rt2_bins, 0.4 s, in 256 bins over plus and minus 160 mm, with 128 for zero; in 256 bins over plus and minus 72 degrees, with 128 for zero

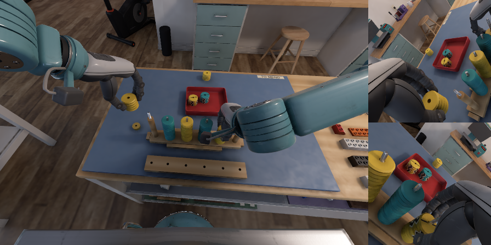R 402 -118 85, 0 -1 -100, 100 -8 0, 30, tips 15 24 124, 24 69 126, 6 69 125. L 421 134 200, 0 1 -100, -82 57 1, 28, tips 15 -26 124, 24 -68 125, 6 -69 125. Base. Head 0 56. Camera 171 0 473, 56 0 -83, 0 -100 0

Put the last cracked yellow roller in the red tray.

0 128 128 139 128 128 128 218 128 134 126 128 125 127 128 125 127 128 128 128 128 128 128 220 128 128 128 128 128 128 128 128 128 128 128 128 128 128
